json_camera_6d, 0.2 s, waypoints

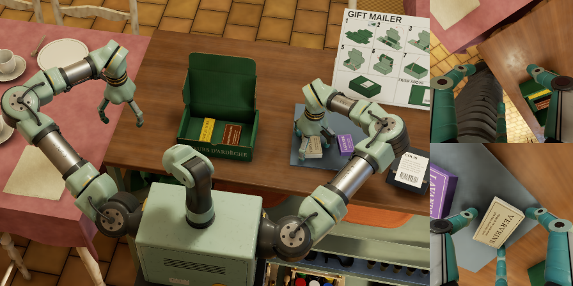R 300 6 1928, 2 61 79, -100 4 0, 94, tips 0 -55 147, 48 28 147, -48 27 147. L -271 -88 1827, 3 61 79, 17 -78 60, 99, tips 0 58 147, 50 -29 147, -50 -29 147. Base. Camera 1555, -3 -61 -79
{"right": {"position": [0.300, 0.006, 1.928], "rotation": [0.032, 0.788, -0.615, -0.999, 0.039, -0.002], "gripper": 0.094, "thumb": [0.000, -0.055, 0.147], "index": [0.048, 0.028, 0.147], "middle": [-0.048, 0.027, 0.147]}, "left": {"position": [-0.271, -0.088, 1.827], "rotation": [-0.984, -0.118, 0.132, 0.174, -0.780, 0.601], "gripper": 0.099, "thumb": [0.000, 0.058, 0.147], "index": [0.050, -0.029, 0.147], "middle": [-0.050, -0.029, 0.147]}, "base": [0.000, 0.000, 0.000]}

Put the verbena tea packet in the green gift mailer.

{"right": {"position": [0.301, 0.007, 1.929], "rotation": [0.032, 0.789, -0.614, -0.999, 0.041, 0.001], "gripper": 0.086, "thumb": [0.000, -0.051, 0.147], "index": [0.044, 0.026, 0.147], "middle": [-0.044, 0.026, 0.147]}, "left": {"position": [-0.271, -0.088, 1.827], "rotation": [-0.984, -0.118, 0.132, 0.174, -0.780, 0.601], "gripper": 0.100, "thumb": [0.000, 0.058, 0.147], "index": [0.050, -0.029, 0.147], "middle": [-0.050, -0.028, 0.147]}, "base": [0.000, 0.000, 0.000]}
